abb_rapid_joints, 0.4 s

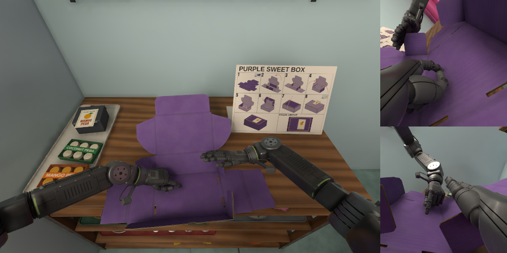R joints 37 35 -53 65 131 -76 -76, 454 -110 893, -38 59 -72, 22 81 54, 25, tips 47 87 63, 22 121 82, 3 129 85, -15 122 82, -33 103 71. L joints 40 47 -74 97 93 -32 -53, 428 84 834, 5 -22 -97, -21 95 -22, 0, tips 27 -66 79, 24 -95 101, 5 -34 54, -8 -31 50, -18 -31 46. Torso joints 800. Base. Camera 132 -2 1471, 69 -1 -72, -1 -100 0
T_ROB_R: MoveAbsJ [37.1,35.0,-52.5,64.8,130.8,-75.6,-76.4], vmax, fine, tool0;
T_ROB_R: g_MoveTo 25.2;
T_ROB_R: Set_thumb [46.5,87.0,62.7];
T_ROB_R: Set_index [22.4,120.5,81.5];
T_ROB_R: Set_middle [3.3,129.0,85.4];
T_ROB_R: Set_ring [-14.6,121.7,82.0];
T_ROB_R: Set_little [-33.4,103.2,71.2];
T_ROB_L: MoveAbsJ [39.5,47.1,-74.1,97.4,93.4,-32.2,-53.0], vmax, fine, tool0;
T_ROB_L: g_MoveTo 0.0;
T_ROB_L: Set_thumb [27.5,-65.5,79.4];
T_ROB_L: Set_index [24.3,-95.1,100.7];
T_ROB_L: Set_middle [4.7,-33.8,54.0];
T_ROB_L: Set_ring [-8.1,-31.3,49.5];
T_ROB_L: Set_little [-18.4,-31.0,46.2];
Set_torso [799.7];
Set_base [0.0,0.0,0.0];

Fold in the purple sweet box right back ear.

T_ROB_R: MoveAbsJ [34.8,36.1,-52.2,67.0,130.6,-74.6,-76.8], vmax, fine, tool0;
T_ROB_R: g_MoveTo 25.0;
T_ROB_R: Set_index [22.0,120.8,81.3];
T_ROB_R: Set_ring [-14.7,121.1,81.5];
T_ROB_R: Set_little [-33.4,102.9,71.5];
T_ROB_L: MoveAbsJ [40.4,46.3,-75.9,96.5,89.8,-33.2,-50.5], vmax, fine, tool0;
T_ROB_L: Set_thumb [27.5,-65.6,79.3];
T_ROB_L: Set_index [23.5,-61.6,105.5];
T_ROB_L: Set_middle [4.6,-32.9,54.7];
T_ROB_L: Set_ring [-7.9,-31.1,49.6];
T_ROB_L: Set_little [-17.7,-31.2,46.2];
Set_torso [798.7];
Set_base [0.1,0.0,0.0];
